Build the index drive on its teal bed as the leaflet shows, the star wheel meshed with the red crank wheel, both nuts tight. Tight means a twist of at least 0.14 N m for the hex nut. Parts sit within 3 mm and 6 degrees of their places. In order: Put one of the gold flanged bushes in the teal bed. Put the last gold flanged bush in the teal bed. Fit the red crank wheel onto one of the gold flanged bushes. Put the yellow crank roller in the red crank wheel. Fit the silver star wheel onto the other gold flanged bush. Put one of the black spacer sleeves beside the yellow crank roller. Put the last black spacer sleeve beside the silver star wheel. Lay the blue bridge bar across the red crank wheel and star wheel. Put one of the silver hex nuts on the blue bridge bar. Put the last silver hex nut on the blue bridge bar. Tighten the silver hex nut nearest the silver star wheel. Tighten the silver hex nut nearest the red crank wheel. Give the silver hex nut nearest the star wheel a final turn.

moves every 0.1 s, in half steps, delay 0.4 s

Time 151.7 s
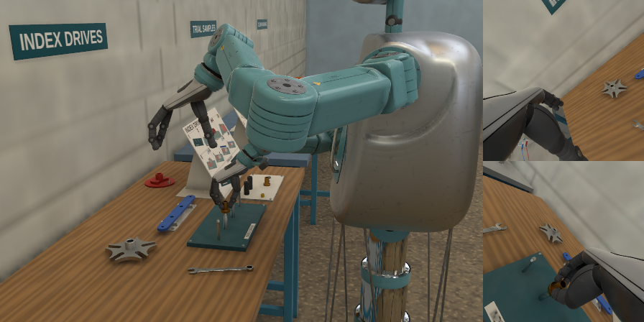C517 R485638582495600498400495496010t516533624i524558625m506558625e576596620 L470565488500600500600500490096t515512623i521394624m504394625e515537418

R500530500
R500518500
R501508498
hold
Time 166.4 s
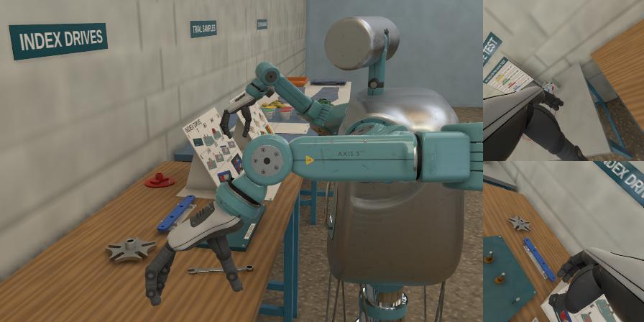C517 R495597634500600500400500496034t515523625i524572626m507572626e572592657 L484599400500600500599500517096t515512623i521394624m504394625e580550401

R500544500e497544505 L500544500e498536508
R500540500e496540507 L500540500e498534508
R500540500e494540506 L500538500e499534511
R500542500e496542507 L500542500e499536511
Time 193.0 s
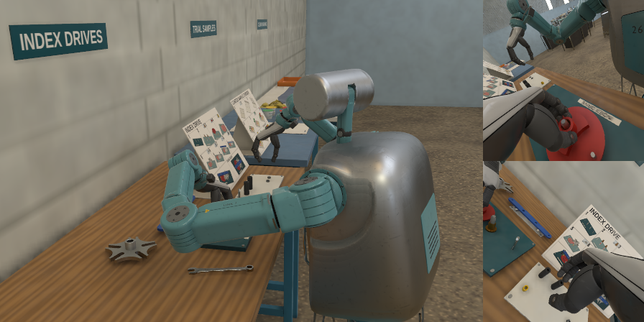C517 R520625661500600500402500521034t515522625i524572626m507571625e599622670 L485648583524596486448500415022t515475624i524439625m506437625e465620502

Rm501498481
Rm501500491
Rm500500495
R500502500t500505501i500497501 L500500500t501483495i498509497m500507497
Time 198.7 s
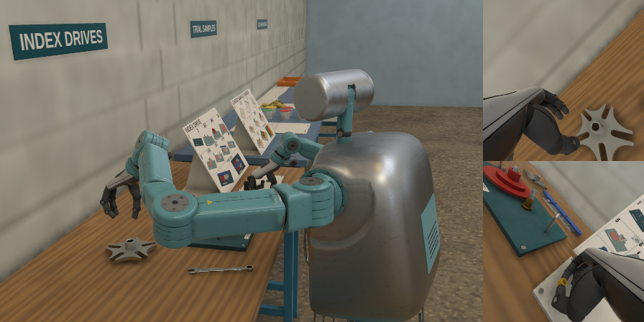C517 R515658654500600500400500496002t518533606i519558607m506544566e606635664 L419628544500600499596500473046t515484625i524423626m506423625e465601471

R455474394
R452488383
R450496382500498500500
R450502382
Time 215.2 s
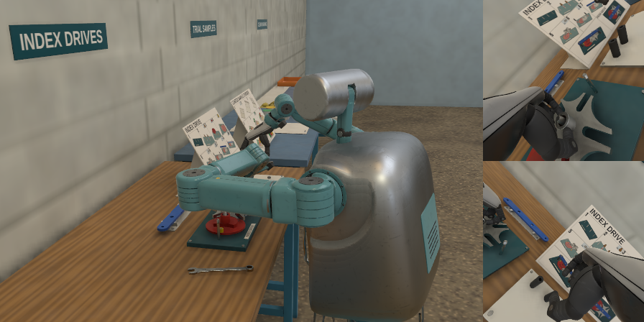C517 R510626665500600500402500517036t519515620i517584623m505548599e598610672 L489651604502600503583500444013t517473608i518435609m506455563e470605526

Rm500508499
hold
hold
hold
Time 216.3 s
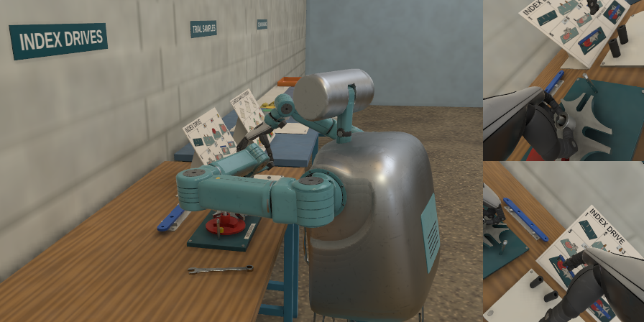C517 R510626665500600500402500517096t515488623i524605624m506606625e598610672 L489651604502600503583500444013t517473608i518435609m506455563e470605526

R477528492t500514500i500490500m500488500 L498466492t500502499i500498499e495474493
R490514494502502501500t500508500i500489500m500488500 L490448469t500506500i500493499m500501502
Rt500505500i500489500m500488500 L478438442t499509499i499490498m500501506
Rt500501500i500499500m501500500 L468440415498498499500t499505499i499492499
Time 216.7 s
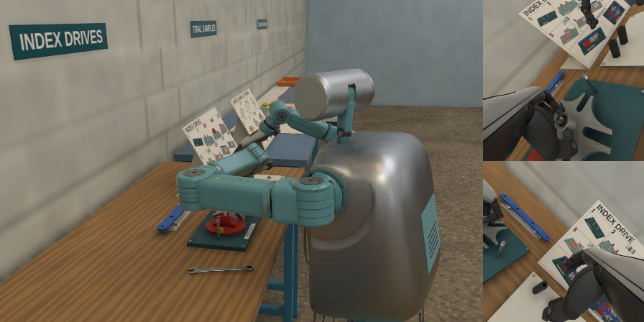C517 R504634662500600500402500520074t515505624i524593626m506595625e593614671 L489651604502600503583500444016t517475608i518433610m506455563e470605526

Rt500507500i500499500m500500499 L462450400497496501500i499496499m500500506
Rt500501500i500497500m500497500 L459460394497496501500t500500499m500500506e477478395
Rt500501500i500496500m500496500 L459466389497496501500i500501500e485480385
R500500500t500498500i500498500m500499500 L459466389497496501500
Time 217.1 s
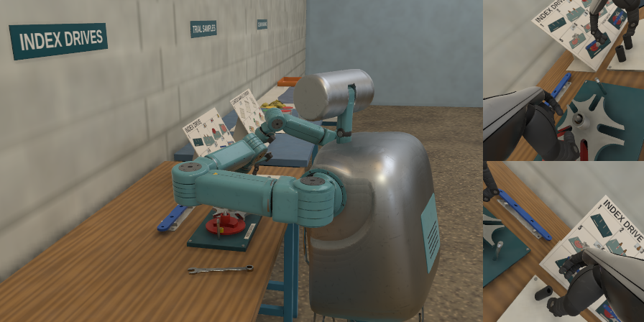C517 R501638661500600500403500522048t515517624i524580626m506580625e591616671 L487640597501600504583501444024t516481608i517427609m506456565e467599520

Rt500499500i500499500m500501500 L459466389497496498500
Ri500499500m500498500 L458468388497496498500
L458468388497496501500
Rm500498500 L458466388497496501500
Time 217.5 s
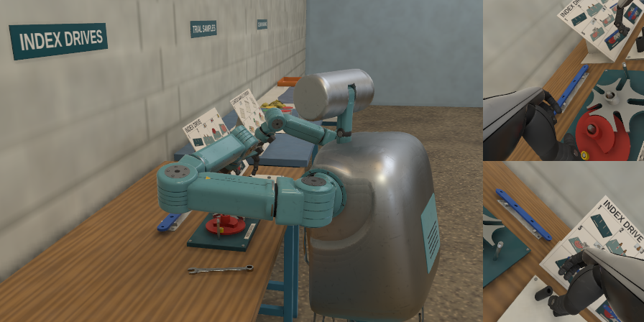C517 R501638661500600500403500522042t515520624i524577626m506577625e591616671 L479631575501600503584501446028t516483607i516423608m506457573e463595497

L459466389496496500500
L458468391496496500500
L458468391497496501500
L460468397498496499500
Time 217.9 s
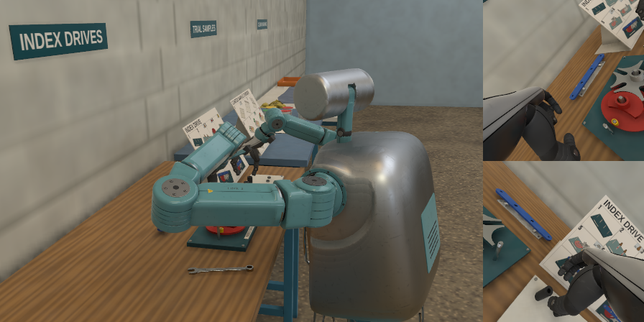C517 R501638661500600500403500522042t515519624i524576626m506576625e591616671 L470623551501600502586501449028t516483606i516424608m506457574e466594471

L466470407498496499500
L474478432
L483486458
L491494479
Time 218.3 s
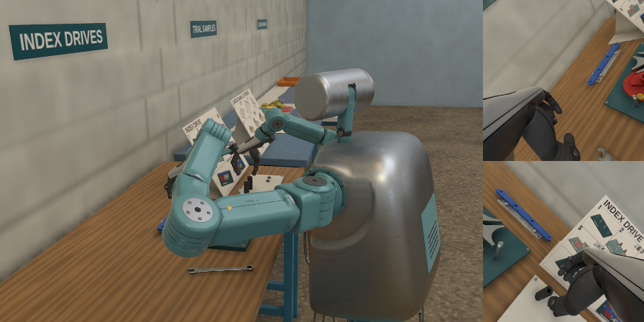C517 R501638661500600500403500522042t515519624i524576626m506575625e591616671 L462616527500600501587500451028t516483606i516424608m506457574e478595446

hold
hold
hold
R499510497t500504500i500495500m500495500
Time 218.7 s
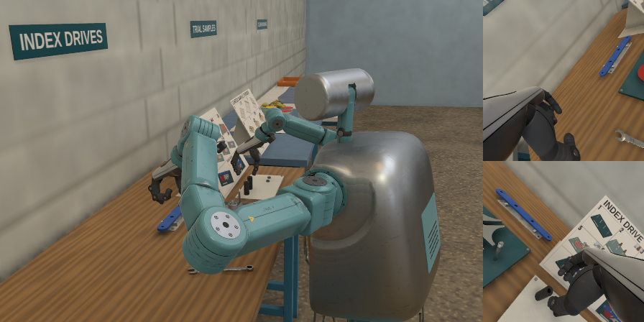C517 R501638661500600500403500522042t515519624i524576626m506575625e591616671 L456611512501600500588500453028t516483606i516424608m506457574e488596435

R498524495498498499500
R499540497t500504500i500495500
R499548497t500504500i500494500m500495500
R501540498t500504500i500495500
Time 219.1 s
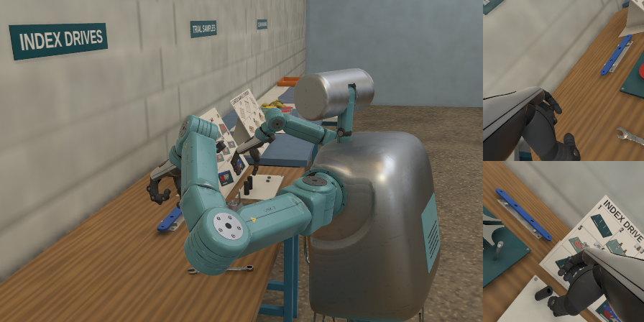C517 R501638661500600501403500522042t515519624i524575626m506575625e591616671 L456611511501600500588499453028t516483606i516424608m506457574e489596435

R500526500t500504500i500494500m500495500
R500512500t500504500i500494500m500495500
Rt500504500i500494500m500495500
Rt500504500i500494500m500495500
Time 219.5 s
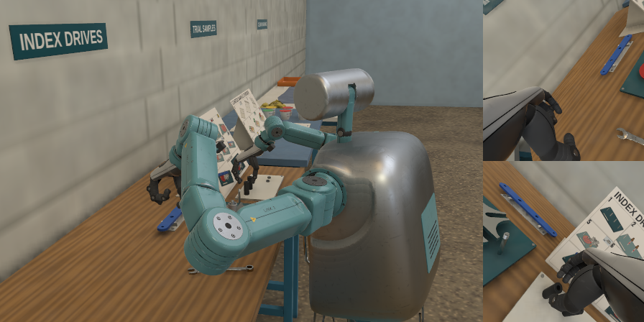C517 R501646660501600500402501521030t515524624i524568626m506569625e593619670 L456611511501600500588499453028t516483606i516424608m506457574e489596435

Rt500504500i500494500m500495500
Rt500504500i500494500m500495500
Rt500501500i500497500m500499500
Rt500505499i499498499m500499499
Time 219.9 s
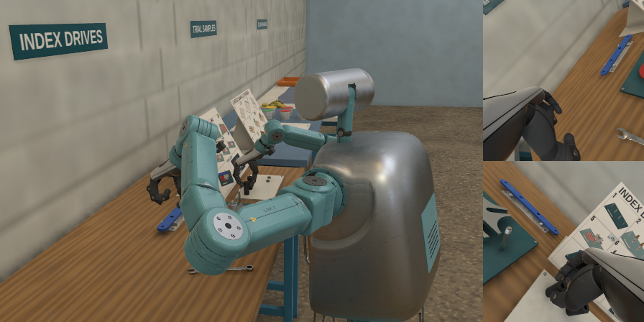C517 R501649660500600500402500522019t515528624i524561626m506563625e593620670 L456611511501600500588499453028t516483606i516424608m506457574e489596435

Rt500509497i499497498m500497498
Rt501510497i499496498
Rt501510497i499494498m500495498
hold
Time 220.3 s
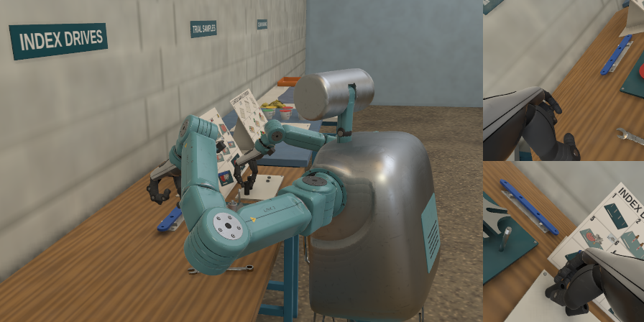C517 R501649660500600500402500522014t515529625i524557626m506560626e593620670 L456611511501600500588499453028t516483606i516424608m506457574e489596435

Rt501509498
hold
R500490500
R500476500
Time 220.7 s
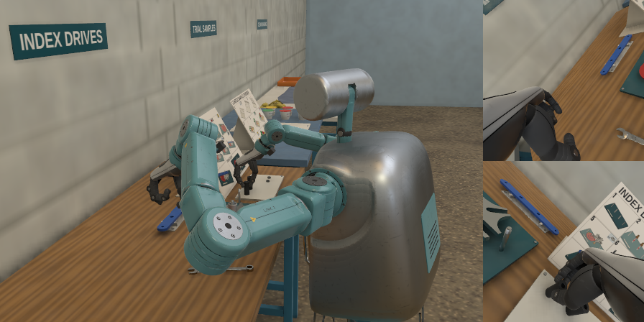C517 R501649660500600500402500522012t515531624i524557626m507560625e593620670 L456611511501600500588499453028t516483606i516424608m506457574e489596435

R500448500
R498424499
R496414486
R492418470
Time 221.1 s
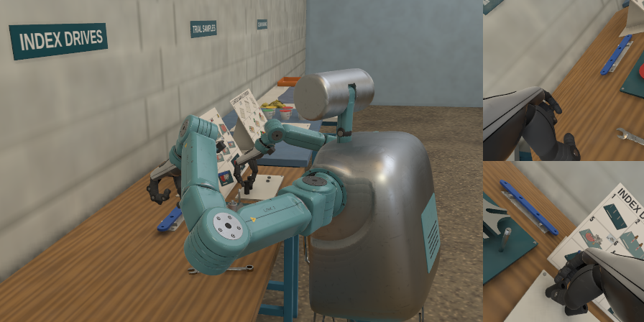C517 R501647660500600500402500522012t515531624i524557626m507560625e593620670 L456611511501600500588499453028t516483606i516424608m506457574e489596435

R485436437
R478458405e436480491
R475480387
R473494381
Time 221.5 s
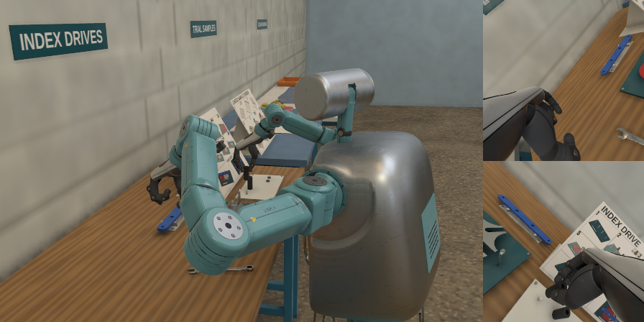C517 R501631658500600500402500522012t515531624i524557626m507560625e589615671 L456611511501600500588499453028t516483606i516424608m506457574e489596435

R471504380
R471506380
R472506379e413484455
R472506379e419468452
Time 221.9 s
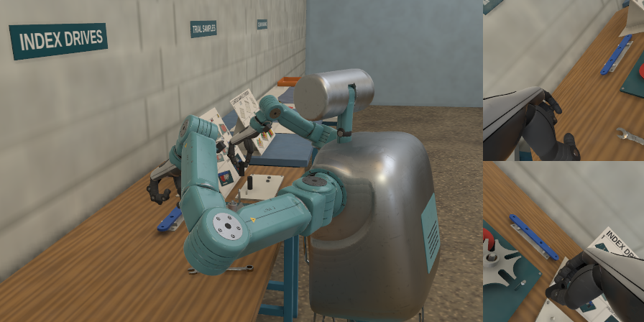C517 R496624637500600500402500522012t515531624i524557626m507560625e576611668 L456611511501600500588499453028t516483606i516424608m506457574e489596435

R472506379e424454448
R472506379e424458436
R472508379e425466425
R472506379e437448425
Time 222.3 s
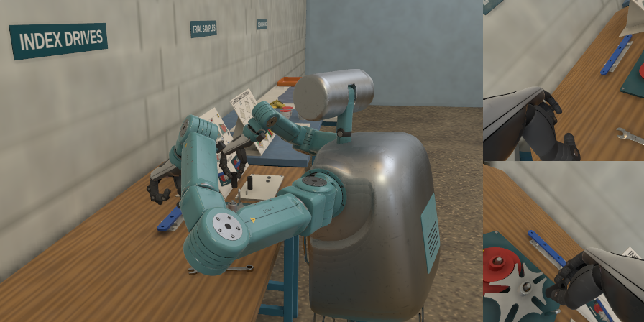C517 R491625611500600500402500522012t515531624i524557626m507560625e557609660 L456611511501600500588499453028t516483606i516424608m506457574e489596435

R475506387e446442421
R478506398e453466421
R483504424t502510497m499495498e467486437
R488502452e480496459
